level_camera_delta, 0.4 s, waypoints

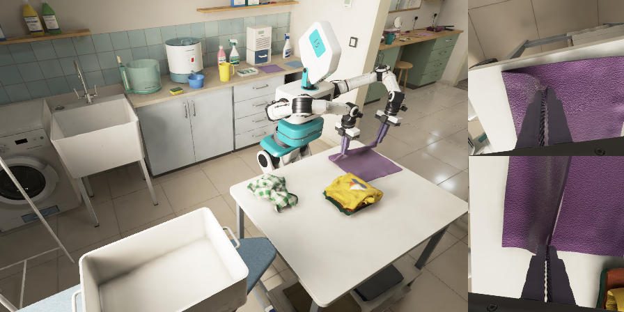R 581 851 1236, 10 99 4, 39 0 -92, 4. L 817 851 1343, -13 99 -6, 43 0 -90, 6. Base. Camera 952, -1 57 82, 100 3 0

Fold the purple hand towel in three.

R482476538500500500497 L482476537500500500501 B500500500
